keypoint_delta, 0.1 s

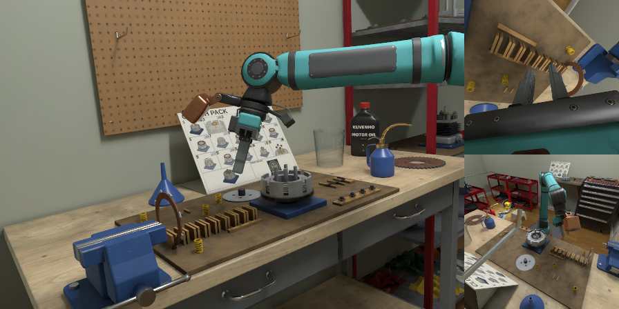R -1 199 872, -33 93 -18, -9 -21 -97, 24. Camera 361, -1 19 98, 100 8 0

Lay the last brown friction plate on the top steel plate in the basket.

R430493439527501547545523545
